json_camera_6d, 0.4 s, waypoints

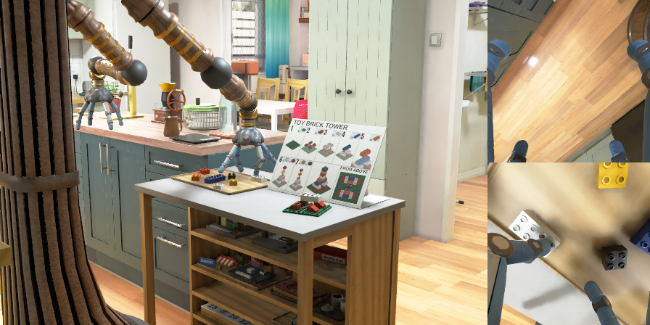R 20 30 2419, 1 98 18, -64 -13 75, 73, tips 0 -47 179, 145 0 159, 0 46 179, -146 0 158. L -684 -181 2769, 0 98 19, 64 14 -76, 195, tips 0 110 179, 110 0 179, 0 -110 179, -110 0 179. Base. Camera 529, 0 -98 -19
{"right": {"position": [0.020, 0.030, 2.419], "rotation": [-0.766, 0.124, -0.630, -0.642, -0.134, 0.755], "gripper": 0.073, "thumb": [0.000, -0.047, 0.179], "index": [0.145, 0.000, 0.159], "middle": [0.000, 0.046, 0.179], "ring": [-0.146, 0.000, 0.158]}, "left": {"position": [-0.684, -0.181, 2.769], "rotation": [0.771, -0.121, 0.625, 0.637, 0.141, -0.758], "gripper": 0.195, "thumb": [0.000, 0.110, 0.179], "index": [0.110, 0.000, 0.179], "middle": [0.000, -0.110, 0.179], "ring": [-0.110, 0.000, 0.179]}, "base": [0.000, 0.000, 0.000]}

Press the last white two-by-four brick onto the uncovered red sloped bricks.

{"right": {"position": [0.043, 0.017, 2.389], "rotation": [-0.766, 0.126, -0.630, -0.643, -0.139, 0.753], "gripper": 0.073, "thumb": [0.000, -0.047, 0.179], "index": [0.146, 0.000, 0.157], "middle": [0.000, 0.046, 0.179], "ring": [-0.146, 0.000, 0.158]}, "left": {"position": [-0.684, -0.181, 2.769], "rotation": [0.771, -0.122, 0.625, 0.637, 0.142, -0.758], "gripper": 0.195, "thumb": [0.000, 0.110, 0.179], "index": [0.110, 0.000, 0.179], "middle": [0.000, -0.110, 0.179], "ring": [-0.110, 0.000, 0.179]}, "base": [0.000, 0.000, 0.000]}
